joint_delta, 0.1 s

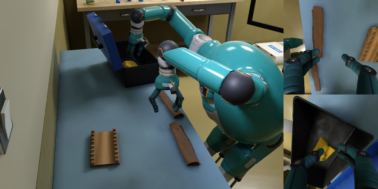R joints 130 108 -80 121 104 -104 6, 403 -400 152, 2 -19 -98, 81 57 -10, 34, tips 0 -26 146, 12 25 147, -12 25 147. L joints 149 80 -91 123 -59 89 72, 397 170 170, 0 0 -100, 100 -1 0, 57, tips 0 38 146, 12 -37 147, -12 -36 147. Torso joints 336. Base. Camera 688 1076 788, -18 -84 -51, -98 21 0

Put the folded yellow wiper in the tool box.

R488512499475510505559501t500500500i500500500m500500500 L500500500500500500500501t500500500i500500500m500500500
